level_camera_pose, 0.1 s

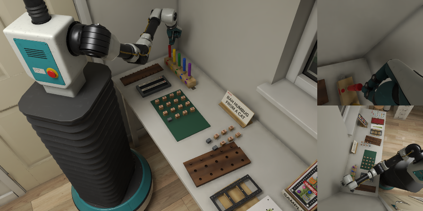R 18 911 1348, -7 98 -19, 34 20 92, 0, tips 14 42 124, 23 47 124, 6 51 124, -10 43 56, -22 42 51. Base. Camera 1850, -5 74 67, 100 7 0
R504728587493598481534520592000t500500500i500500500m500500500r500500500l500500500 B500500500

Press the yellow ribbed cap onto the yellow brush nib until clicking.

R508728580493598481534520592000t502510497i499499499m499497499r500500501l501500501
